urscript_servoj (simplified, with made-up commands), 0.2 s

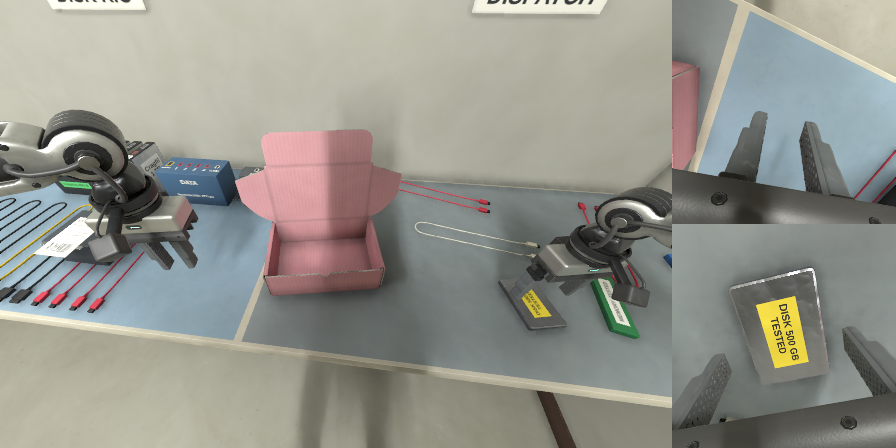R joints 99 81 -120 107 -95 70 -159, 366 -414 51, 0 0 -100, -9 100 0, 97. L joints 104 67 -107 122 -87 84 -121, 367 268 150, 1 0 -100, -8 100 0, 30. Torso joints 457. Base. Head 0 45. Camera 121 0 483, 71 0 -71, 0 -100 0
right: servoj([1.7329, 1.4160, -2.0916, 1.8602, -1.6549, 1.2167, -2.7747])
right: rq_move(31)
left: servoj([1.8214, 1.1672, -1.8646, 2.1306, -1.5265, 1.4635, -2.1178])
left: rq_move(186)
set_torso([0.457])
set_base([0.000, 0.000, 0.0000])
set_head([-0.0018, 0.7830])

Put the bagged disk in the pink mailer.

right: servoj([1.7126, 1.4093, -2.0978, 1.8532, -1.6624, 1.1917, -2.7722])
right: rq_move(38)
